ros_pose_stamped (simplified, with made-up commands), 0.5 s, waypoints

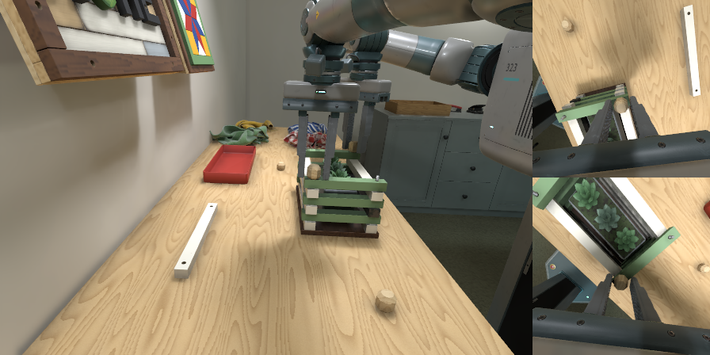R 436 -111 934, 0 0 -100, 61 -79 0, 36. L 563 97 934, 0 0 -100, 99 -13 0, 36. Base. Camera 644 653 1127, 2 -94 -35, -100 -3 3
right_pose: {position: {x: 0.4356, y: -0.1106, z: 0.9345}, orientation: {x: 0.946, y: 0.323, z: -0.001, w: 0.001}}
right_gripper: {position: 0.0362}
left_pose: {position: {x: 0.5635, y: 0.0975, z: 0.9339}, orientation: {x: -0.751, y: -0.660, z: 0.001, w: 0.001}}
left_gripper: {position: 0.0362}
base: {forward: 0.0000, left: 0.0000, turn_left: 0.000}

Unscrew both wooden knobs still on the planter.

right_pose: {position: {x: 0.4358, y: -0.1105, z: 0.9352}, orientation: {x: 0.971, y: -0.238, z: -0.002, w: 0.001}}
left_pose: {position: {x: 0.5633, y: 0.0979, z: 0.9352}, orientation: {x: -0.988, y: -0.153, z: 0.000, w: -0.002}}
base: {forward: 0.0000, left: 0.0001, turn_left: 0.000}
